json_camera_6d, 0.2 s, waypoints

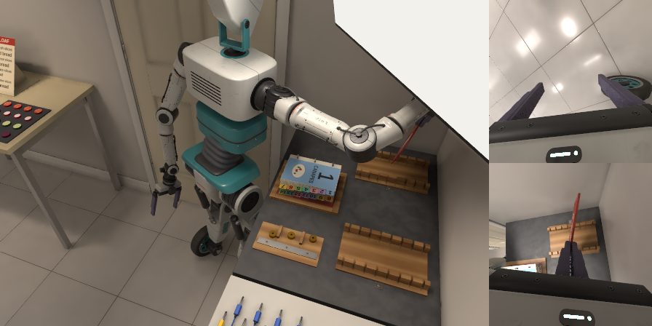R 595 -139 1235, 11 33 94, 81 52 -27, 3. L -424 244 1939, -24 85 46, 69 -19 70, 128. Base. Camera 1860, -2 -75 -67
{"right": {"position": [0.595, -0.139, 1.235], "rotation": [0.576, -0.789, 0.213, 0.810, 0.518, -0.274], "gripper": 0.003}, "left": {"position": [-0.424, 0.244, 1.939], "rotation": [-0.687, -0.485, 0.541, 0.686, -0.187, 0.704], "gripper": 0.128}, "base": [0.000, 0.000, 0.000]}

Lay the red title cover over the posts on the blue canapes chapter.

{"right": {"position": [0.562, -0.135, 1.253], "rotation": [0.695, -0.700, 0.163, 0.716, 0.652, -0.249], "gripper": 0.000}, "left": {"position": [-0.424, 0.244, 1.939], "rotation": [-0.687, -0.485, 0.541, 0.686, -0.186, 0.703], "gripper": 0.128}, "base": [0.000, 0.000, 0.000]}
